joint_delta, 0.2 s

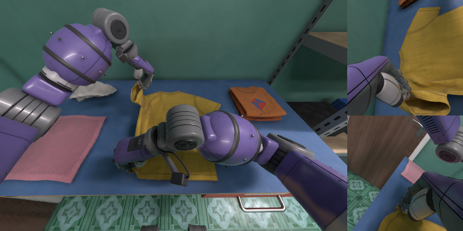R joints 83 22 -67 131 59 -69 4, 310 120 826, 0 19 -98, 0 98 19, 0, tips 15 50 120, 22 55 125, 3 56 125, -12 50 122. L joints 105 29 -51 83 64 -93 -19, 617 136 890, 0 33 -94, -54 80 28, 0, tips 15 -46 122, 21 -57 126, 3 -53 123, -12 -50 122. Torso joints 300. Base. Head 0 49. Camera 197 0 1179, 66 0 -75, 0 -100 0

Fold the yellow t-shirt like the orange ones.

R490520509512507516489500t506527482i497477488m502488494r500500500 L519462476489475481522500t506468480i498525488m502509495r500500500 B500500500
